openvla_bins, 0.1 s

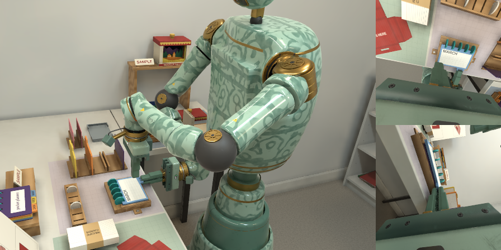R -148 187 1229, -91 14 -39, 5 -89 -45, 4. L -155 142 1062, -8 89 45, -40 -44 81, 0. Base. Camera 1546, 8 -89 -44

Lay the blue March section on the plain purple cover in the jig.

128 128 128 128 128 128 44 128 128 128 128 128 128 1 128 128 128
